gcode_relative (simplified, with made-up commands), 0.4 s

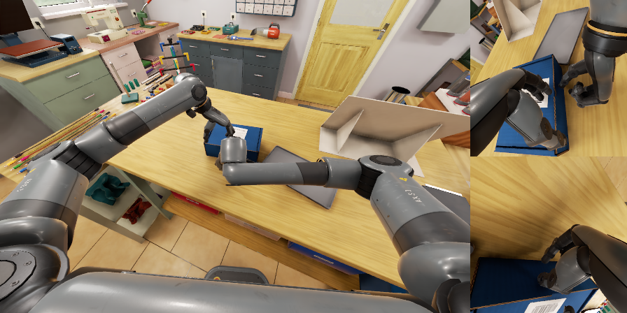R 547 45 52, 85 -17 -50, -33 57 -75, 7, tips 17 29 124, 25 63 125, 6 44 75, -13 41 66. L 578 107 125, -13 15 -98, -27 95 18, 73, tips 17 -2 124, 28 -91 125, 6 -91 125, -17 -92 121. Base. Head 4 50. Camera 128 6 564, 64 4 -77, 7 -100 0

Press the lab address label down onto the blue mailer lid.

T1 G91 G1 X-24.4 Y-67.9 Z41.9 A0.0 B0.0 C0.0 S42.8
T1 M100 (thumb) 0.0 -22.1 0.1
T1 M100 (index) 3.0 22.0 0.1
T2 G91 G1 X15.6 Y31.0 Z27.7 A-1.8 B-1.9 C2.7 S72.9
